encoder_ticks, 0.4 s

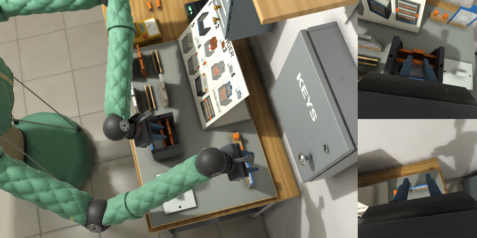R joints 51 27 -15 85 -147 85 5, 1027 -385 208, 69 9 -72, 13 -99 0, 43. L joints 88 6 -95 103 -134 96 104, 735 -221 127, 66 8 -75, 12 -99 0, 27. Torso joints 663. Camera 796 -669 1499, 1 34 -94, 99 -11 -3
2630,2355,1877,3019,374,3010,2110,43,3051,2119,969,3222,527,3138,3229,27,663

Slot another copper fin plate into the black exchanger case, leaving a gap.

2630,2355,1877,3019,374,3010,2110,43,3051,2118,969,3221,528,3138,3229,42,662
